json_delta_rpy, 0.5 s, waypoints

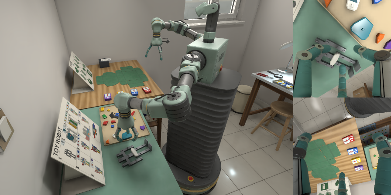R 441 -101 311, 0 0 -100, 0 100 0, 142, tips 0 -82 147, 71 41 147, -71 41 147. L 224 566 80, 0 0 -100, 58 -81 0, 60, tips 0 38 146, 33 -19 147, -33 -18 147. Base. Camera -230 1049 748, 47 -70 -54, -83 -55 -1

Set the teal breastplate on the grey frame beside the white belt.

{"right": {"position": {"x": -0.1, "y": 0.0, "z": -0.5}}, "left": {"position": {"x": 49.1, "y": -20.6, "z": -21.3}, "rotation": {"roll": -0.1, "pitch": -0.2, "yaw": 35.5}, "grip": 0.41, "thumb": {"thumb_x": 0.0, "thumb_y": -1.3, "thumb_z": 0.0}, "index": {"index_x": -0.9, "index_y": 0.2, "index_z": 0.0}, "middle": {"middle_x": 0.6, "middle_y": 0.2, "middle_z": 0.0}}}
